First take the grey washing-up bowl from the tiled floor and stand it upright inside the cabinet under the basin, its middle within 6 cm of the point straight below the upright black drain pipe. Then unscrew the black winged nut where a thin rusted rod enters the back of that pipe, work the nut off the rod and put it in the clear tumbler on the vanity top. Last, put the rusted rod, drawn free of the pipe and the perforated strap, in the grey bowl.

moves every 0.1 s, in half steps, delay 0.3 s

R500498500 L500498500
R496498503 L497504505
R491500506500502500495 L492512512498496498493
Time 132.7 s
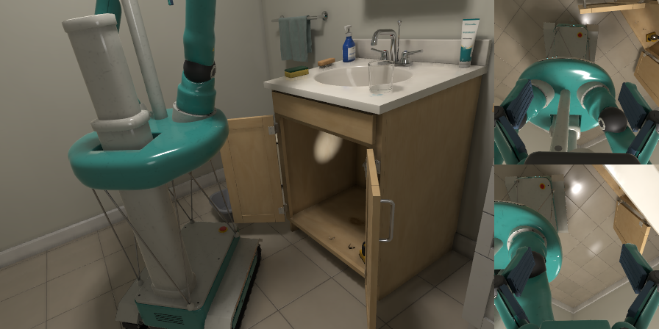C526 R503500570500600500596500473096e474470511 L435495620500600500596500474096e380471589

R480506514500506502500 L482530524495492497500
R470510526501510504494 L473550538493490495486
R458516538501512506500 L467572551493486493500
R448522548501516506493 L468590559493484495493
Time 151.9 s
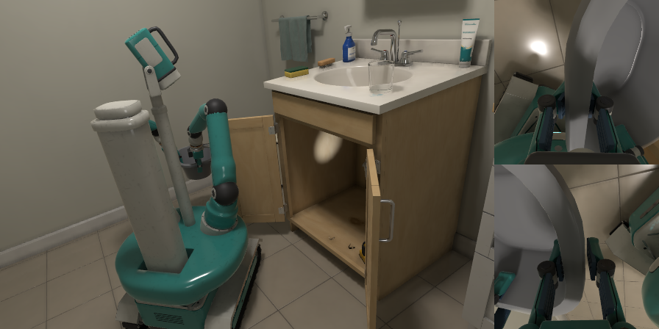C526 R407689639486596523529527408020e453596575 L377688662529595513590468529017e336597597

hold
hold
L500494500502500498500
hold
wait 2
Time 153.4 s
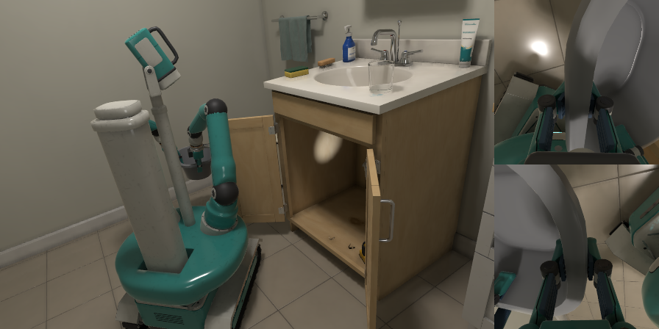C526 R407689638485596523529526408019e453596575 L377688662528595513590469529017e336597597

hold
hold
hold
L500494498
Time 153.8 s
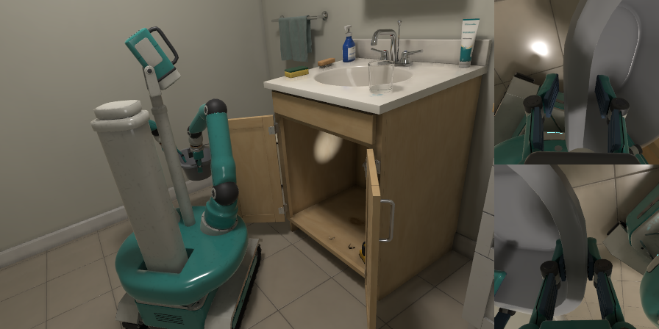C526 R408689638486597522529525408019e452596576 L377688662529595514590469529065e336597597

L496484499500498498500
L489470498
L483448495
L476428490
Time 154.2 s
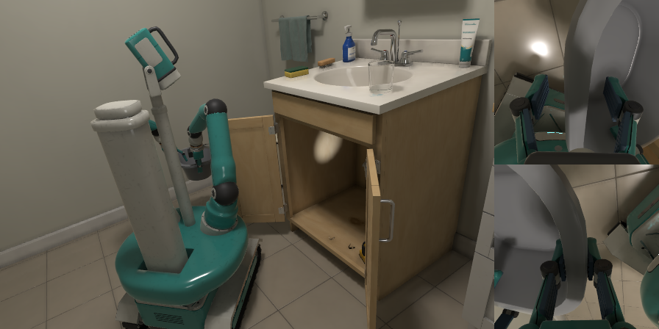C526 R407689638486597522529525408019e452596576 L376686662529595514590468530065e336596596

L466422490
R500492500 L452426493
R502480502504500501500 L435442498
R504460501506500501500 L429460503
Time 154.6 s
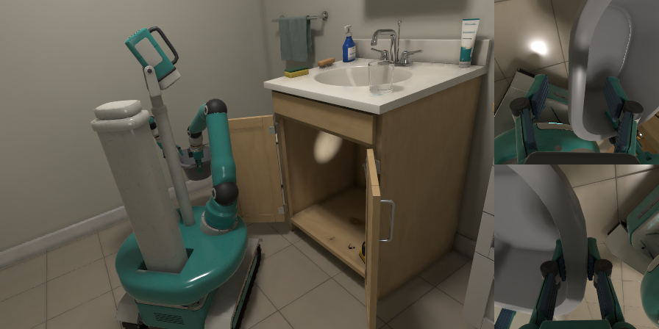C526 R407689638486597522529525408019e452596576 L370672661529595514590468530065e333594588

R507432503511498502500 L442476505
R509404504513498502500 L462486503
R513380504515498503500 L484492499
R516368501515496503500 L496496499
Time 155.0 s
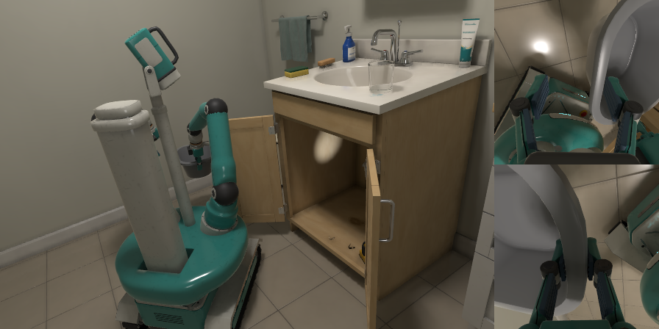C526 R409679639486596525530528409019e454594572 L357664661530595514590468530065e330593583

R518364499515496503500
R520366496515496503500 L500498500
R521366490515494505500
R524366485516494507500
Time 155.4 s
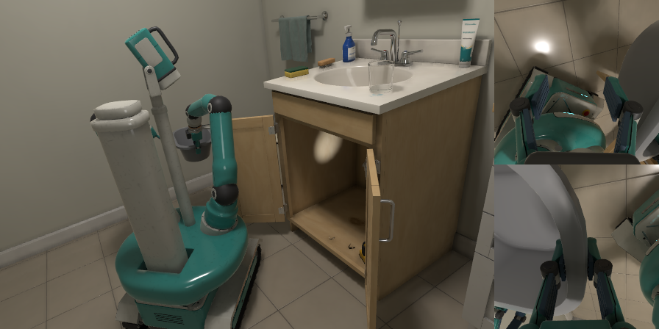C526 R412652639483593533532536412019e460590561 L356664661529595514590468530065e330593583

R529370480516494507500
R534374473516494507500
R542378466516496509500
R551384458514498510500
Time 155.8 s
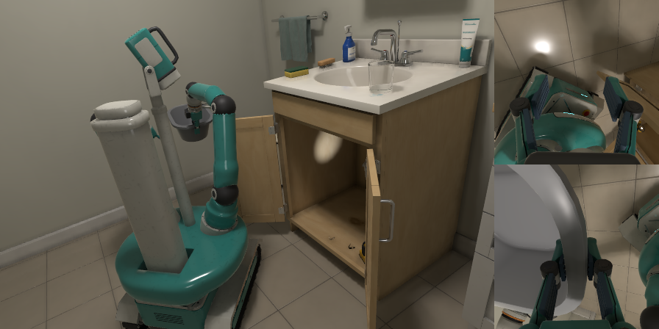C526 R418624635478589540534545418019e464589552 L356664661529595514590468530065e330593583

R563396447512498508500
R572410440510500508500
R582428429506502509500
R587446422501504506500
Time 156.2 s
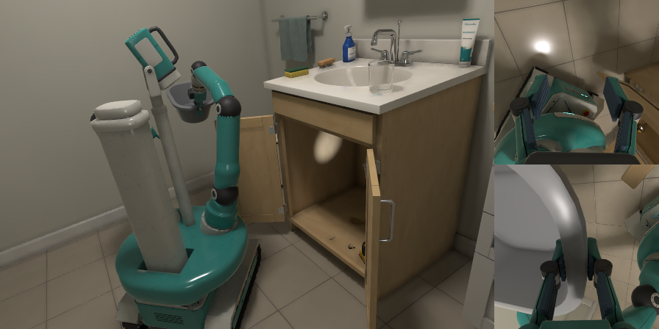C526 R428604627472585545533553422019e470588543 L356664661529595514590468530065e330593583

R590462414499506504500
R588476406499508504500
R583488399499510504500
R576498394497510505500
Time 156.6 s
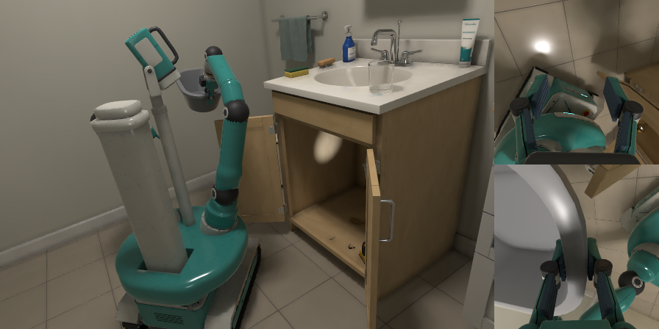C526 R449592608470583546529554421019e478590531 L356664661529595514590468530065e330593583

R569508389494512503500
R564518386494512503500
R556528386494514503500
R550538387492516501500
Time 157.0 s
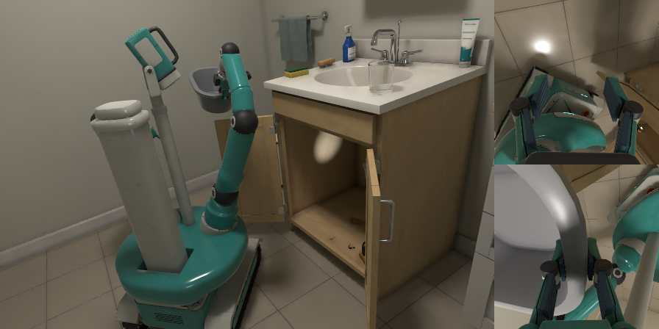C526 R463592588471584545522552417019e484596513 L356664661529595514590468530065e330593583

R542554390488520500500
R538568397484524499500
R534582408479532498500
R530588423475536495500
